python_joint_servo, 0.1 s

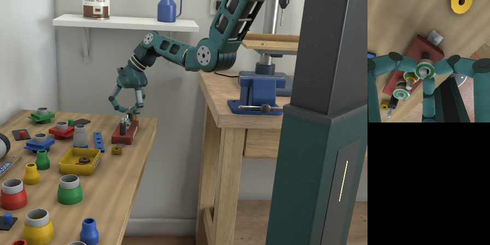R joints 4 20 75 32 -70 125, 542 20 57, 0 0 -100, -69 -73 0, 22, tips 0 -27 136, 14 8 137, -13 7 137. Torso joints 774. Base. Camera -500 880 501, 65 -69 -33, -72 -70 6
arm.servo_j([0.077, 0.353, 1.304, 0.563, -1.227, 2.176])
arm.gripper.move(0.022)
arm.move_thumb(0.000, -0.027, 0.136)
arm.move_index(0.014, 0.008, 0.137)
arm.move_middle(-0.013, 0.007, 0.137)
torso.move(0.774)
base.move(0.000, 0.000, 0.000)

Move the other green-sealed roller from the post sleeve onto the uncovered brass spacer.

arm.servo_j([0.077, 0.353, 1.308, 0.563, -1.230, 2.177])
arm.gripper.move(0.007)
arm.move_thumb(0.000, -0.020, 0.134)
arm.move_index(0.008, 0.005, 0.133)
arm.move_middle(-0.007, 0.004, 0.133)
